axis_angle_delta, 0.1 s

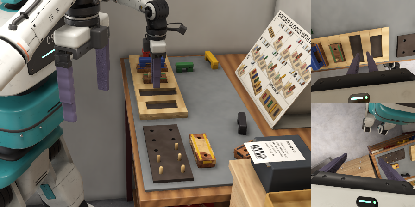R 334 -164 1154, 0 0 -100, 0 100 0, 128. L 266 410 907, 0 1 -100, 48 -88 -1, 26. Base. Camera 735 -833 1591, -31 81 -50, 93 36 2

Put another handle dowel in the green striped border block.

right position: 0.0 0.0 0.0; rotation: 0.86 0.51 -0.05 0.1
left position: 3.5 -5.3 0.0; rotation: -0.95 -0.28 0.10 0.5
